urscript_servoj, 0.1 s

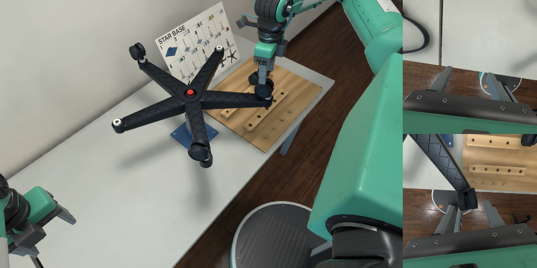R joints 97 60 -82 132 -72 100 -108, 391 -242 333, -11 -1 -99, 4 -100 0, 58. L joints 104 65 -95 97 97 -97 21, 576 420 338, 0 -1 -100, -20 -98 1, 72. Torso joints 626. Base. Camera 243 350 843, 32 -47 -82, -85 -52 -3
servoj([1.7008, 1.0454, -1.4317, 2.3056, -1.2538, 1.7464, -1.8859]) # right
rq_move(121) # right
servoj([1.8190, 1.1299, -1.6524, 1.7006, 1.6965, -1.6933, 0.3683]) # left
rq_move(89) # left
set_torso([0.626])
set_base([0.000, 0.000, 0.0000])

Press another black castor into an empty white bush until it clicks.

servoj([1.7035, 1.1283, -1.4094, 2.2723, -1.2826, 1.7829, -1.9744]) # right
rq_move(113) # right
servoj([1.8194, 1.1288, -1.6523, 1.7006, 1.6965, -1.6937, 0.3691]) # left
set_base([0.000, 0.000, -0.0001])
